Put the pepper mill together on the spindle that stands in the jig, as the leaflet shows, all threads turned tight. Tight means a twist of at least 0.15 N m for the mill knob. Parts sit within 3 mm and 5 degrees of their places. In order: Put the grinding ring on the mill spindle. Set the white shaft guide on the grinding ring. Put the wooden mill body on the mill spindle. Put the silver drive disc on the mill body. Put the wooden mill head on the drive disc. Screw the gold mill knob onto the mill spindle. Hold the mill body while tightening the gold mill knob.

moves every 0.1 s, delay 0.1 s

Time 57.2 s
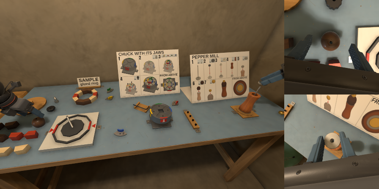C536 R652578381451579537560500580034e695576242 L369611357504594534599501488082e310568226 E512536

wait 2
R500499499
hold
R500500499
R500502499
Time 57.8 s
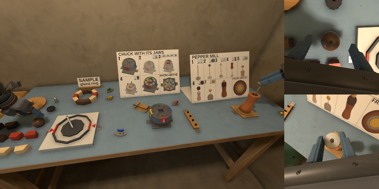C536 R652578381451579537560500580034e695576242 L369611357504594534599501488082e310568226 E512536

R500504499
R500505499
R500505499
R500504499
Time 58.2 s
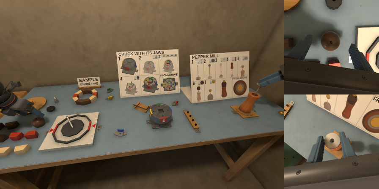C536 R652580381451579537560500580034e695577242 L369611357504594534599501488082e310568226 E512536

R500504499
R500505498
R500504498
hold
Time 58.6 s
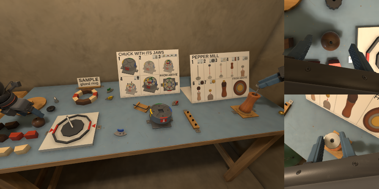C536 R652583381451579537560500580034e695577241 L369611357504594534599501488082e310568226 E512536

hold
hold
R500505499
R500512499
R500516499
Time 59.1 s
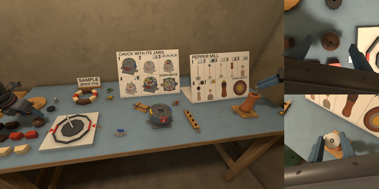C536 R652585381451579537560500580034e695578241 L369611357504594534599500488082e310568226 E512536

R500515499
R500513499e500501500
R500511499
R500510499500500500500
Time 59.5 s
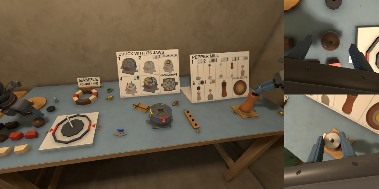C536 R652592381451579537560500580034e695578239 L369611357504594534599501488082e310568226 E512536

R500509499
R500505499
hold
hold
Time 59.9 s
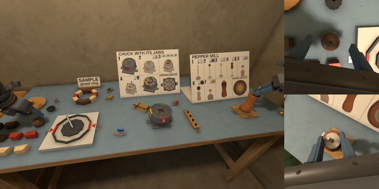C536 R652594381451579537560500580034e695579239 L369611357504594534599501488082e310568226 E512536

R500500499500500500524 L500513499500500500496
L500526499500500500493
L500530499
L500523500e499499504
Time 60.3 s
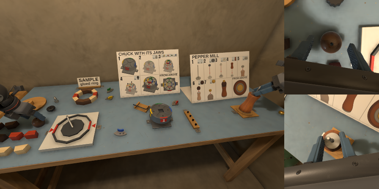C536 R652594381451579537560500580034e695579239 L369620358504594534599500488075e310567226 E512536

L500515499e500503505
L501508499e499501503
R500498499
hold
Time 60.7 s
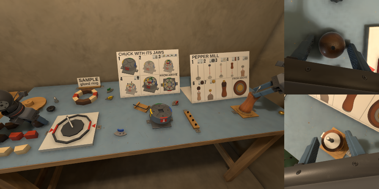C536 R652595381451579537560500580058e695579239 L369625358504594534599500488075e310568226 E512536

L500499499
L500499499500500500460
L500499499500500500460
L500499499500500500460
L500499499500500500460
